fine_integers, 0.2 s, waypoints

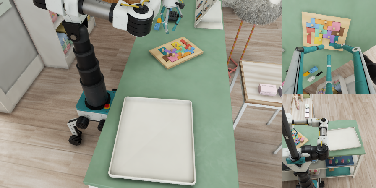R 494 123 971, 1 1 -100, -94 -34 -1, 38, tips 0 -25 200, 22 13 200, -22 12 200. Base. Camera 573 -977 1660, -15 65 -75, 98 19 -3
49366,12306,97133,-25633,17936,-91,3783,0,-2545,19965,2192,1263,19952,-2196,1237,19955,0,0,0

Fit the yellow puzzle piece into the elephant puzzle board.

46754,10541,99252,-25721,17994,-4,3746,0,-2549,19962,2124,1302,19947,-2207,1236,19949,-6,-1,0
